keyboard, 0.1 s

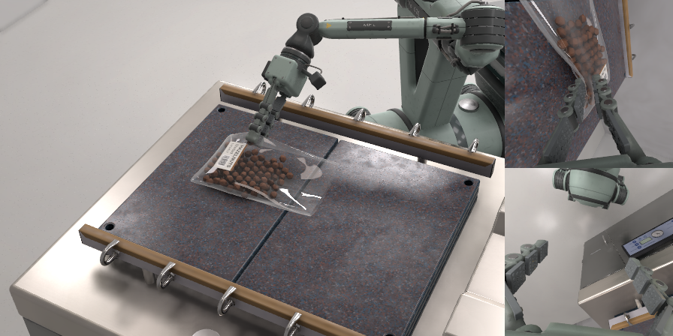R 177 874 1686, 0 100 0, 27 0 -96, 116. L -46 935 1189, -48 57 -67, -34 -82 -47, 13. Camera 1049, -4 65 76, 100 6 0

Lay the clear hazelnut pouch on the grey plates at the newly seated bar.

L> d5 f2 w20 i1 l1 x13
